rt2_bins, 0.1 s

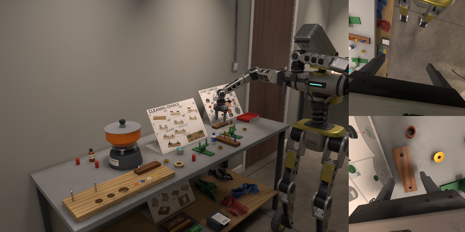R 136 -669 60, 0 0 -100, -1 100 0, 68. L 276 -37 392, 0 0 -100, 0 100 0, 110. Base. Camera 1760 651 773, -62 -72 -31, -75 66 -3

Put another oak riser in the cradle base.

0 128 128 124 128 128 128 97 128 128 128 128 128 128 0 128 128 128
